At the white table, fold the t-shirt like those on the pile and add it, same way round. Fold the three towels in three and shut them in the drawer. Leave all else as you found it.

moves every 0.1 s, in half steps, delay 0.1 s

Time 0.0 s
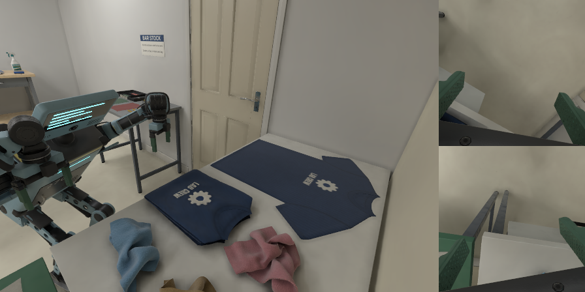C526 R375613377500600499529501596110e323593334 L434614479501600499530501595110e404588544

hold
R500498500 L500496500
R498490501e498490501 L498490501e504502499
R498480501e496480501 L498480501e505500496
R498472501e495472504 L498474501e502490495
R498468501e495468504 L498468501e500480494
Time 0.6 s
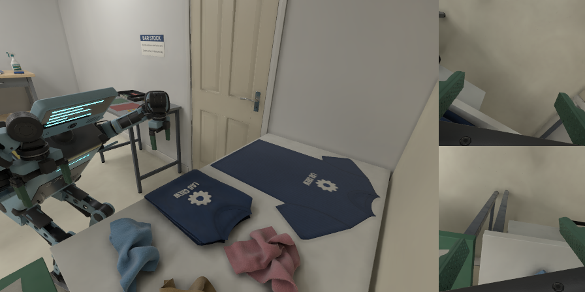C526 R375610377500600499529501596110e322591334 L433611479501600499530501596110e405588544

R500460500e495460504 L500458500e497472493
R500452500499500498500e496454506 L499450498499500498500e495466491
R500446500e497454508 L500446500e494464490
R500456500e498460505 L500456500e495466493
R500460500e495458504 L500460500e494464496
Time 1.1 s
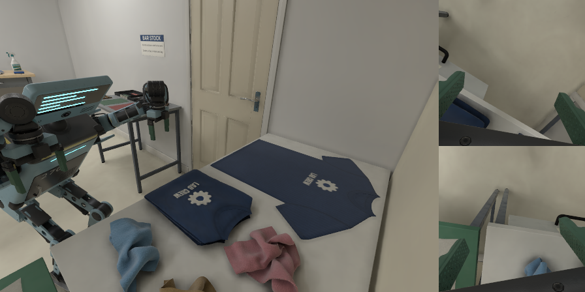C526 R375597377501600499529501596110e321580336 L433598479501600499530501596110e404580542

R500456500e493454505 L500458500e493460494
R500456500e496454506 L500456500e492458495
R500458500e496458506 L500458500e492458497
R500458500e496458506 L500458500e492458497
R500460500e496458506 L500460500e492460497
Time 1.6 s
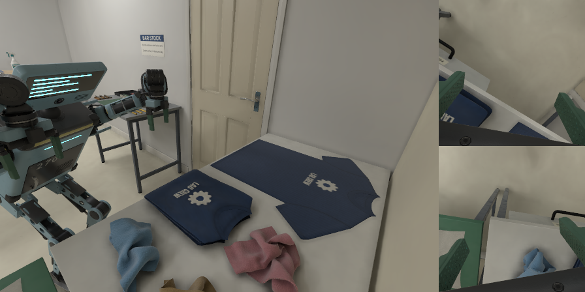C526 R375585377500600499529501596110e320568337 L433587479501600499530501596110e402570540

R500462500e495462504 L500462500e492460497
R502462499e498462505 L502464499e494462496
R502462499e497462503 L502462499e494462496
R500460500e495458504 L500458500e492458497
R500460500e495460504 L500460500e492458497
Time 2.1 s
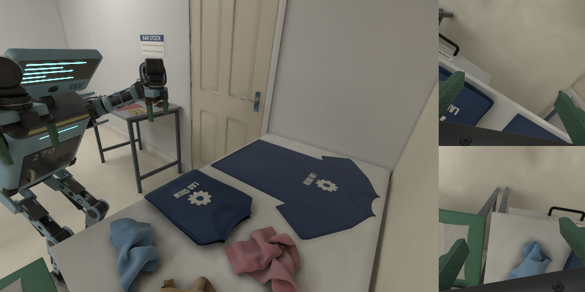C526 R375575377500600499529501596110e319557339 L433576479501600499530501596110e400559539

R500460500e498462505 L500462500e494462496
R500466500e497464503 L500466500e495464498
R500462500e497462503 L500462500e495462498
R500458500e498458505 L500458500e494458496
R500458500e498458505 L500458500e494458496
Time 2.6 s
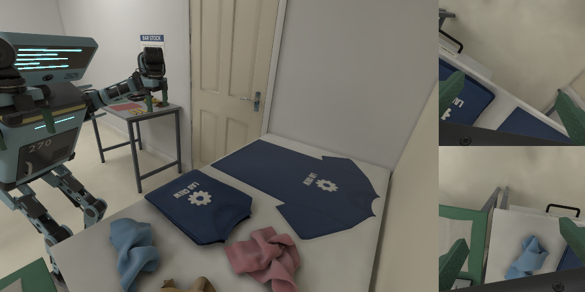C526 R375564377500600499529501596110e318547340 L433566479501600499529501596110e398548538

R500460500e497458503 L500460500e494460496
R500456500e498456505 L500456500e494456496
R500456500e498456505 L500456500e492454497
R500458500e498458505 L500456500e492456497
R500458500e497458503 L500458500e494458496
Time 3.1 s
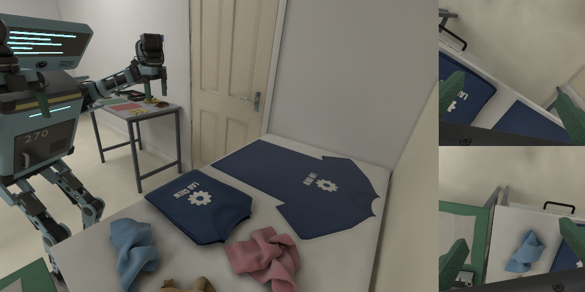C526 R375552377500600499529501596110e317535341 L433554479501600499530501596110e397536537

R500458500e495456504 L500458500e494458496
R500458500e495456504 L500458500e492458497
R500458500e498458505 L500458500e492458495
R502462499e498460505 L502462499e492460495
R502472499e494464502 L502472499e493464498
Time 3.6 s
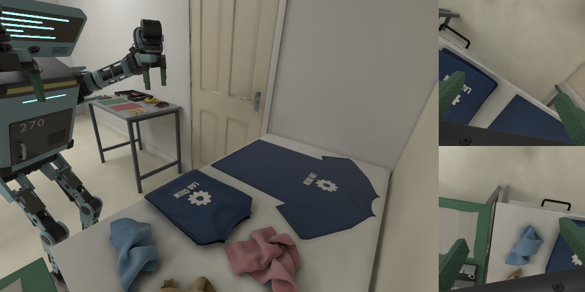C526 R375541377500600499529501596110e316523342 L433542479501600499530501596110e395525536

R502482499e494470502 L502482499e494472500
R502490499e496484501 L502492499e497486499
R502498499501500502500 L503502501501500502500
hold
R500498500
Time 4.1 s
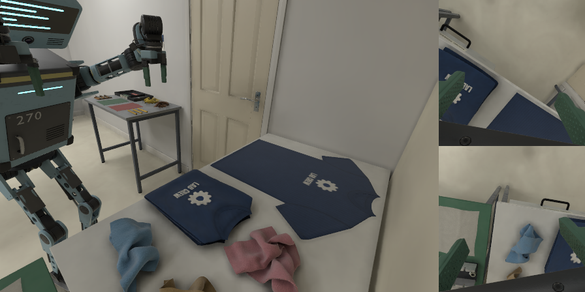C526 R376538377500600499529501596110e316518343 L434540479500600499530501596110e394519535

hold
hold
E500502
E504518
E509544
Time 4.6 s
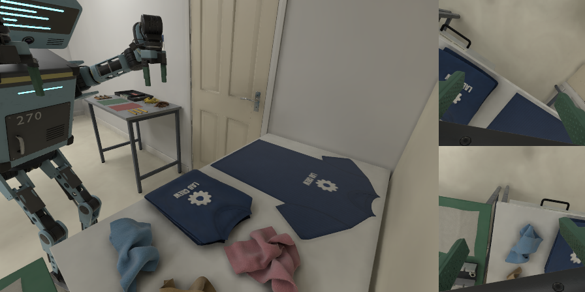C526 R376538377500600499529501596110e316518343 L434540479500600499530501596110e394519535

E514566
E514569
E510550
hold
hold
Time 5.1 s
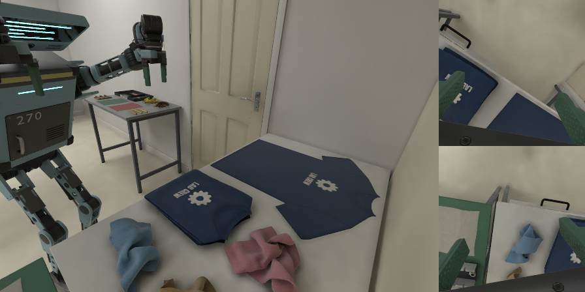C526 R376538377500600499529501596110e316518343 L434540479500600499530501596110e394519535

hold
hold
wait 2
R506508498499502498500 L489508493500490500500e498494507
R511516496499504496495 L477516486500476500495e495486512
R519524494498508494500e491494497 L466524479500464500500e492482515
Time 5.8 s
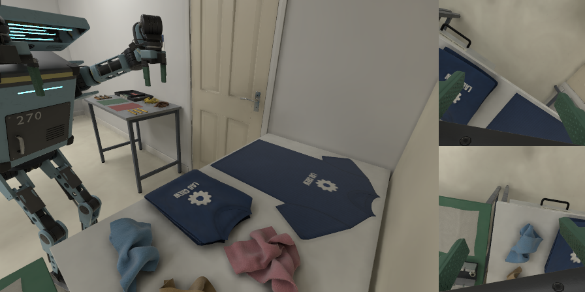C526 R376538377500600499530501595110e316518343 L433540478500600499527501596110e393519536

R523532493498510492492e487492498 L458532473501456502491e493480511
R527532492496510489500e491498497 L453532469500450500500e488474510
R528540489496510489496e498512494 L450538467500446500496e491480505
R532540488496512489500 L447538464500446500500e496490499
R532542488496512489496 L447538464500446500496e498494494
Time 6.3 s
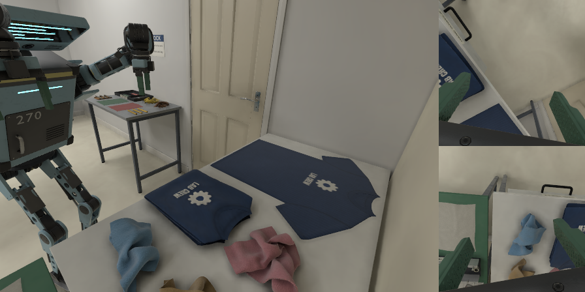C526 R382547375508600496538501593097e314518342 L422549471501600500485500599097e391514539

R532544490496512489500 L445540465500444500500
R532542490496512489496 L443540463500444500496
R531540491495512489500 L444540463500446500500
R530540489495510489496 L447540464500444500496
R530542489495510491500 L448538466502444499500
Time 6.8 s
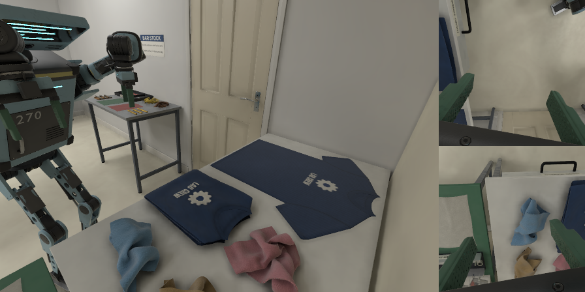C526 R391558372517598491548500588089e316522341 L407560461501600501439500579089e391513536

R530540489495512491496 L448538466501446497496
R530538489493512492500 L450536465503446497500e493486464
R528538489493510490496 L450536467503444497496e490482461
R530540489493510490500 L448538466503444497500e491488459
R529540487493512492496 L446540467504444499496e492492452
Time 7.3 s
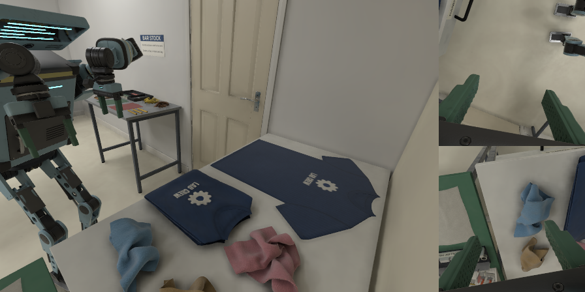C526 R399569369524596483556500583077e319527341 L393570452502600503407500538077e389510527

R532542488493512492500 L445540465504446501500e490494447
R532542488493510490496 L444540463504446501496e487494443
R530544489493510490500 L443542465506446500500
R530540489493512492496 L443538465509446501496
R530540489493512492500 L443538465509444503500
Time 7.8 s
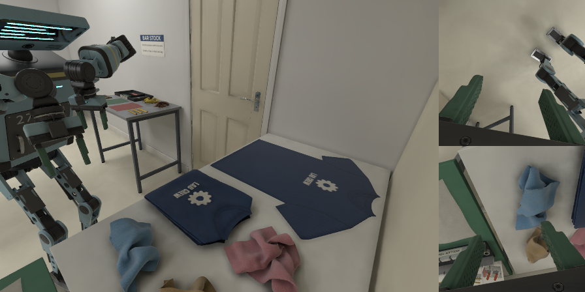C526 R407581365530592474565500576069e323531342 L377581442499600509401500488069e386508512

R529538487493510492497 L446538467509446503497
R526536490493508492500 L451536469508450504500
R524532490494508494500 L454534472508454504500
R519528492494508495500 L461526476508462504500
R515520493494506495500 L472518484507472502500
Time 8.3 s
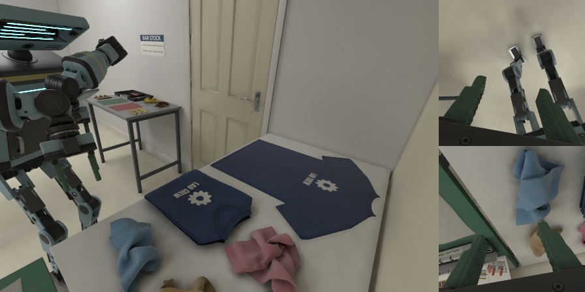C526 R415591362533588466572500570062e328536345 L363591433489598514418499443062e382511497

R508510498 L484510490503484501500
R502502499499500498497 L495504497500496500497
L500500500500500500497
hold
hold
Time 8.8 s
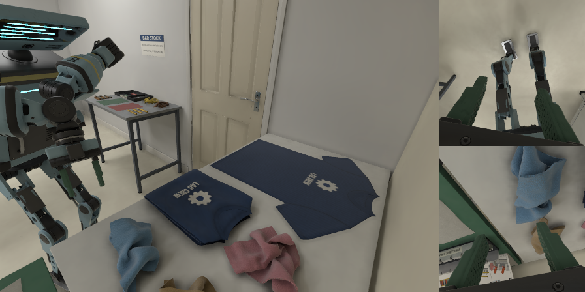C526 R417594362534586463573500568059e330537346 L359594431486598516427501432059e381512493

hold
E496492
E484471
E471448
E466438
E472450
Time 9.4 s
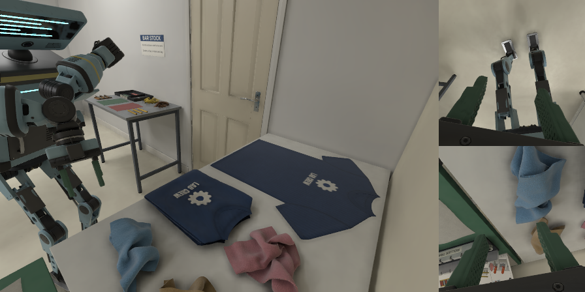C526 R417594362534587463573500568059e330537346 L359594431486598516427501432059e381512493

hold
hold
hold
hold
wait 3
B502501500
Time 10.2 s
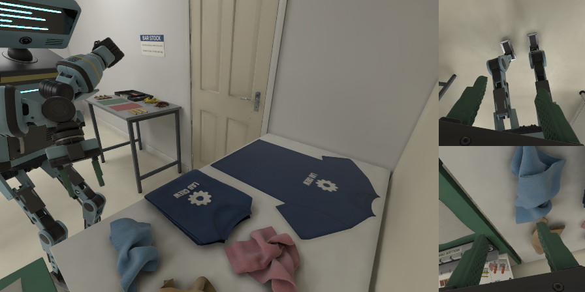C526 R417594362534587463573500568059e330537346 L359594431486598516427500432059e381512493

B507504501
B515507502
B522510503
B528513503
B534517504
